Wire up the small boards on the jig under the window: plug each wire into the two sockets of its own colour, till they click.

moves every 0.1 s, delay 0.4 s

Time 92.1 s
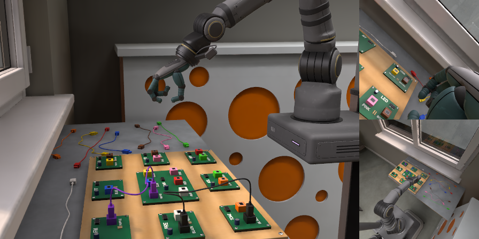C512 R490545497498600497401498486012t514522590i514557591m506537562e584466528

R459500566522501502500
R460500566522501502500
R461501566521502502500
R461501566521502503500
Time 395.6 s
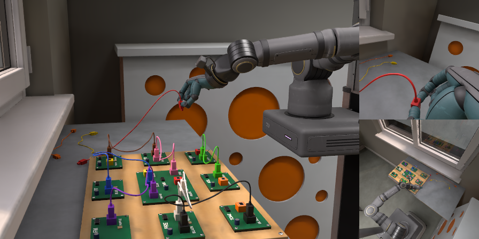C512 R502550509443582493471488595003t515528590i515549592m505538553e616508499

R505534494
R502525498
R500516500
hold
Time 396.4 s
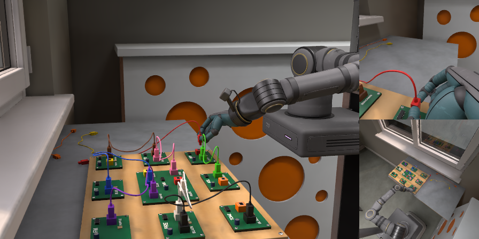C512 R513570496433573489482499598003t515528590i515549592m505538553e624523499

hold
R499501500499500501500
R498503500499500503500
R497504500
R498504500
R498503500
R499503500
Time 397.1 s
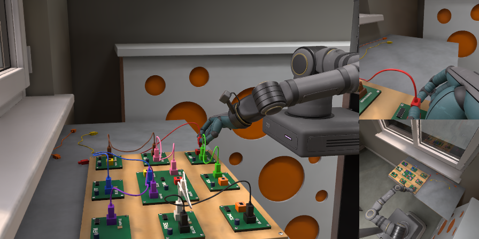C512 R513570496433573489482499598003t515528590i515549592m505538553e624524499

hold
hold
hold
hold
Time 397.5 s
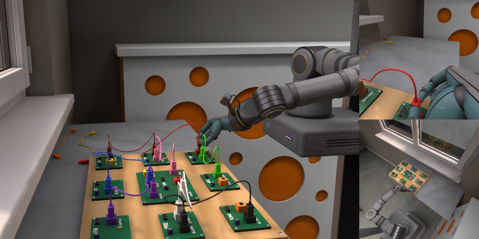C512 R512572496431572488482499598003t515528590i515549592m505538553e624525499

hold
R499501501
hold
hold
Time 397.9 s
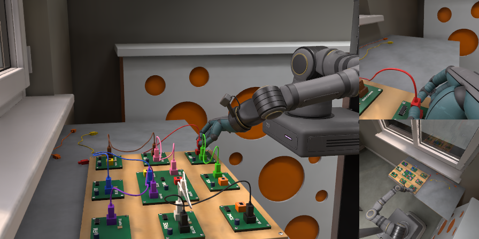C512 R512572496431572488482499598003t515528590i515549592m505538553e624526499

R499501501t500507497i501493496m500500501
R499502501t501510495i502490494
R499503501501499500500
R499504501502497500500t501511495i502489494m500500499
R499504501504496501500t501513494i502487493
R499505501505495501500t501515492i503485491
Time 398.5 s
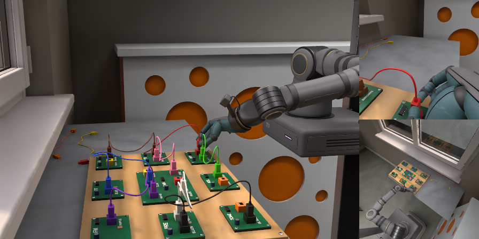C512 R512572496431572488482499598003t515528590i515549592m505538553e624526499

R498507500505496501500t501517491i504484490
R498507501504496500500t501519489i503482488
R498507501t501521488i504481487
R498507501
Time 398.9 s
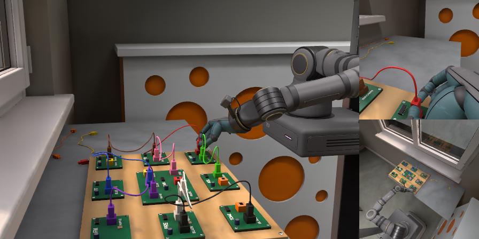C512 R512573496431571488480497598003t516528590i515549592m505538553e625526499

R498508501
R498508501i504481486
R498509501
R498510501
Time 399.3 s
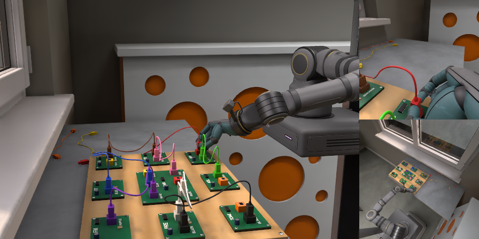C512 R512574496431571488476493597003t516528590i515549592m505538553e626528499

R498511501
R498512501
hold
hold
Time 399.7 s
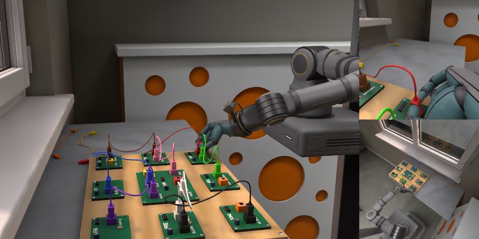C512 R512574496431571488476493597003t517528590i516549592m505538553e626528499

hold
Rt500518490i504481488
R498511501t499516492i503483490e496493498
Rt499514494i503485492
Rt498513495i502486493
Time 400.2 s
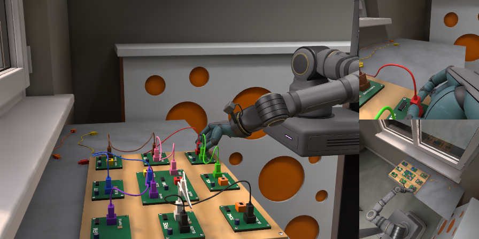C512 R512575496431571488476493597003t518528589i516549591m505538553e625528499

Rt498512495i503487493
Rt498511496i502489495
R498504500t499505498i501494497
R499497499500500500500t499500500i500499500
R498494499t499499500i499501500
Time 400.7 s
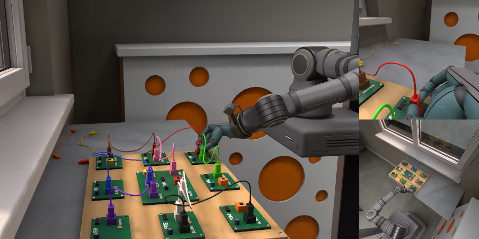C512 R512575496431571488475493597003t519528589i516549591m505538553e625526499

R499494499t499498500i499502500e488460499
R499495500499500501500t500497500i499502500e480443500
Rt501497500
R501495499i500501500
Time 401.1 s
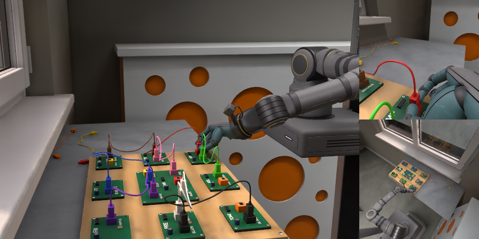C512 R512576496431572488476493597003t519528589i516549591m505538553e625526499

R505492499t502498500
R509486501
R513480502t502497501
R514477503t501499500
